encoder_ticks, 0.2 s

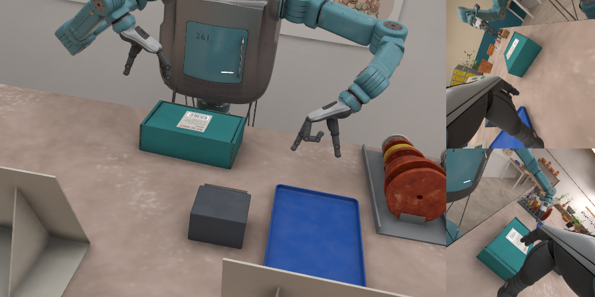R joints 62 36 -30 112 89 -97 -26, 454 -143 181, 0 2 -100, 7 100 2, 96, tips 15 -12 123, 21 104 125, 4 106 125. L joints 90 68 -86 88 -60 56 94, 553 338 93, 33 1 -94, -5 100 -1, 70, tips 15 12 123, 15 -104 124, 7 -43 74. Torso joints 227. Base. Camera 1772 187 747, -87 -6 -50, -14 98 12
2753,2458,1710,3324,3056,948,1748,96,15,-12,123,21,104,125,4,106,125,3069,2819,1069,3046,1360,2680,3116,70,15,12,123,15,-104,124,7,-43,74,227,0,0,2048

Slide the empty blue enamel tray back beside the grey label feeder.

2753,2458,1710,3324,3056,948,1748,96,16,-12,123,21,106,124,4,107,125,3131,2861,1076,3137,1337,2748,3251,71,15,13,123,15,-106,124,7,-43,74,227,0,0,2048
